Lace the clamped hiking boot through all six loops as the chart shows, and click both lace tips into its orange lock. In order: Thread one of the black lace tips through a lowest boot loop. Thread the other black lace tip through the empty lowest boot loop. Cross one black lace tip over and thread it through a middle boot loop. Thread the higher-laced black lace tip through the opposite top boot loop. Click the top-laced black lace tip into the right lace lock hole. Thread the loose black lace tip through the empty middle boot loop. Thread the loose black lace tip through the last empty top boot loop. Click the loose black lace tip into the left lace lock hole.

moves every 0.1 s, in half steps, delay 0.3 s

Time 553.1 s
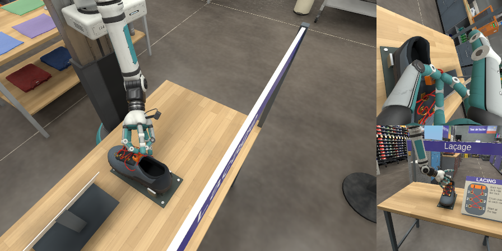C553 R458661343508547412400500491002t500492634i590471645m508506635r495508634l411471645e434536430

hold
R500500502496500499500
R500500502492500499500
R499500504490500500500
R497500504490500500500
R497500504490500498500
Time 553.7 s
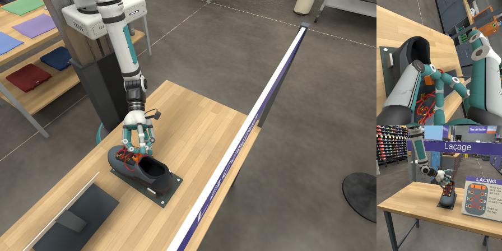C553 R458661343508547412400500491002t500492634i590471645m508507635r495508634l411471645e435537430

R497502504490500498500
R498502502490500498500
R498502502492500499500
hold
hold
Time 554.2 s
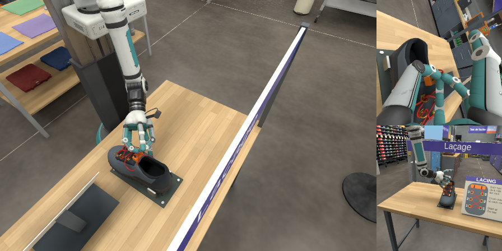C553 R458661343509539408400500490002t500492634i590471645m508507635r496508635l410471644e436540429

hold
hold
R498502502
R497502504
hold
R497504504
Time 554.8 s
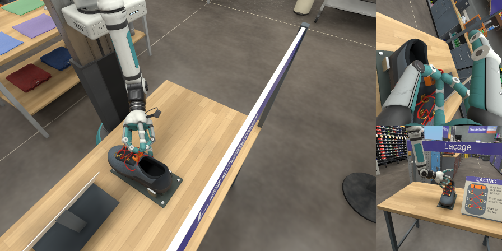C553 R458661343509537408401500490002t500492634i590471645m508507635r496508635l409471644e436541428

R497504506
hold
hold
R495504505
hold
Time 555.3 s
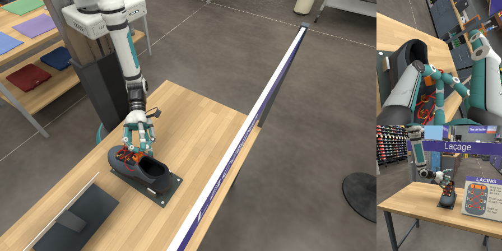C553 R458661344509537407401500490002t500492634i590471645m508507635r496508635l409471644e436541429

hold
R497504506
R497504508
hold
R497504508
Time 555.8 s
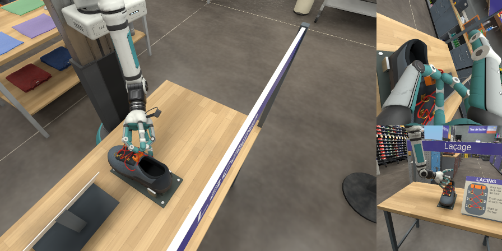C553 R458660344509536407400500490002t500492634i590471645m508507635r496508635l409471644e436541428

R496502510
hold
hold
hold
hold
